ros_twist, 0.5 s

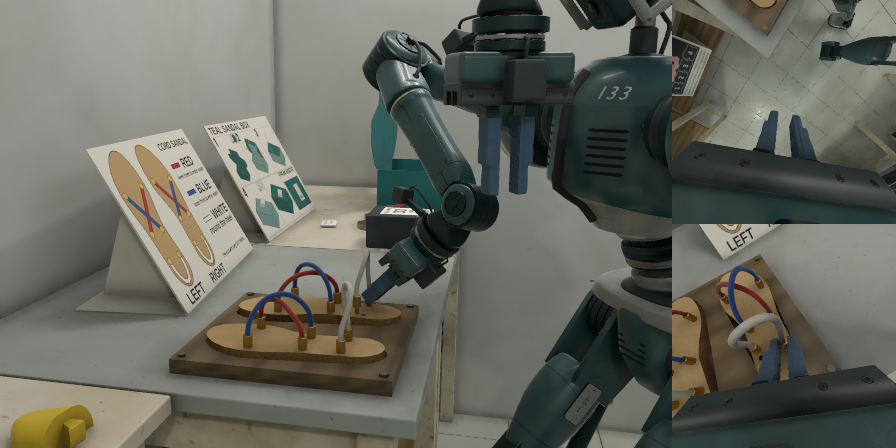R 418 -71 53, 46 -54 -71, -75 -66 1, 11. L 416 278 275, -1 1 -100, -99 11 1, 18. Base. Camera 757 845 375, -28 -93 -21, -96 29 0

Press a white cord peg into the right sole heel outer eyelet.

right_twist: {linear: {x: -0.002, y: -0.001, z: -0.032}, angular: {x: 0.04, y: 0.03, z: 0.01}}
right_gripper: {position: 0.000}
left_twist: {linear: {x: 0.000, y: 0.000, z: 0.000}, angular: {x: 0.00, y: 0.00, z: 0.00}}
left_gripper: {position: 0.018}
cmd_vel: {linear: {x: 0.000, y: 0.000}, angular: {z: 0.000}}
